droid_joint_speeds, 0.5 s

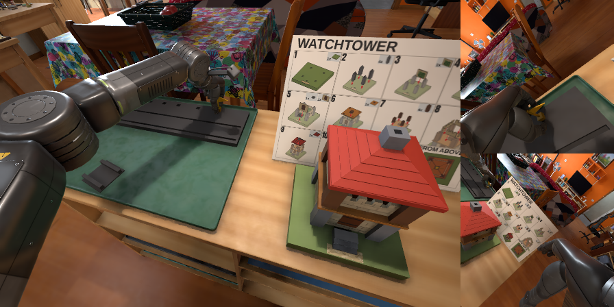R joints 150 81 -77 100 -79 104 -169, 429 -431 307, 0 0 -100, 98 22 0, 96, tips 15 -12 123, 21 106 124, 4 106 125, -13 107 122, -28 104 102. L joints 114 22 -98 51 81 -54 27, 794 172 36, 0 1 -100, -99 13 0, 15, tips 15 -26 124, 15 -68 125, 6 -44 74, -10 -40 66, -21 -39 60. Torso joints 88. Base. Camera 251 15 420, 65 16 -74, 17 -98 -6

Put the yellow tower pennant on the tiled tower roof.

[0.00, 0.00, 0.00, 0.00, 0.00, 0.00, 0.00, 0.00, 0.000, 0.000, 0.000, 0.000, 0.000, 0.000, 0.000, 0.000, 0.000, 0.000, 0.000, 0.000, 0.000, 0.000, 0.000, -0.01, -0.01, 0.00, -0.01, 0.00, 0.00, 0.00, 0.92, 0.000, -0.012, 0.000, 0.001, 0.009, 0.000, 0.000, 0.000, 0.000, 0.000, 0.000, 0.000, 0.000, 0.000, 0.000, 0.000, 0.000, 0.000, 0.000]
